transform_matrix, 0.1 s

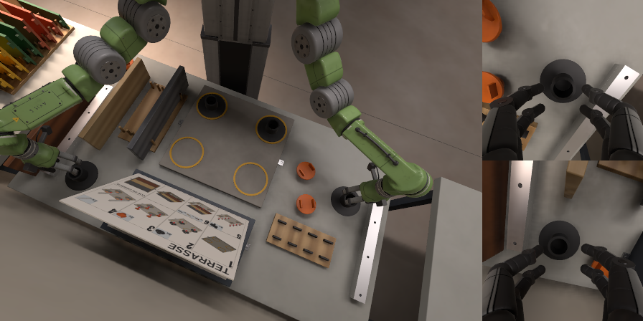R 505 -519 917, -1 1 -100, -1 100 1, 58, tips 18 -37 147, 18 37 147, -18 37 146, -18 -37 147. L 481 518 892, 0 0 -100, -18 98 0, 58, tips 19 37 147, 18 -37 146, -18 -37 146, -18 37 147. Base. Camera 681 66 1691, -34 2 -94, -11 99 6
right matrix: -1.000 -0.007 -0.009 0.505 -0.007 1.000 0.007 -0.519 0.009 0.007 -1.000 0.917; gripper: 0.058; thumb: 0.018 -0.037 0.147; index: 0.018 0.037 0.147; middle: -0.018 0.037 0.146; ring: -0.018 -0.037 0.147
left matrix: -0.985 -0.175 -0.003 0.481 -0.175 0.985 0.001 0.518 0.003 0.001 -1.000 0.892; gripper: 0.058; thumb: 0.019 0.037 0.147; index: 0.018 -0.037 0.146; middle: -0.018 -0.037 0.146; ring: -0.018 0.037 0.147
base: 0.000 0.000 0.000

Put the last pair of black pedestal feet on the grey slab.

right matrix: -1.000 -0.005 -0.001 0.507 -0.005 1.000 -0.002 -0.523 0.001 -0.002 -1.000 0.894; thumb: 0.019 -0.038 0.147
left matrix: -0.984 -0.176 -0.003 0.481 -0.176 0.984 0.000 0.518 0.003 0.000 -1.000 0.892; thumb: 0.019 0.036 0.147; middle: -0.018 -0.037 0.147
